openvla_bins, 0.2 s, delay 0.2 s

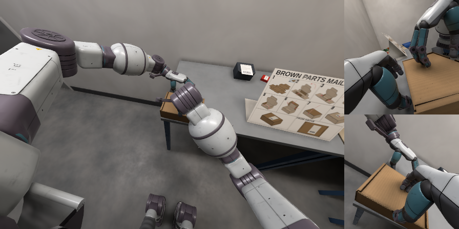R 55 -37 629, 0 52 85, 25 -83 51, 67, tips 21 16 153, 29 101 154, 6 105 154. L 77 -127 739, 34 79 51, -89 10 44, 68, tips 23 -14 153, 30 -103 155, 5 -102 154. Base. Camera 1380, 0 -54 -84

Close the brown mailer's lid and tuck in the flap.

128 128 128 127 128 128 154 128 128 128 129 129 128 128 128 128 128 128 128 128 128 128 147 128 128 128 128 128 128 128 128 128 128 128 128
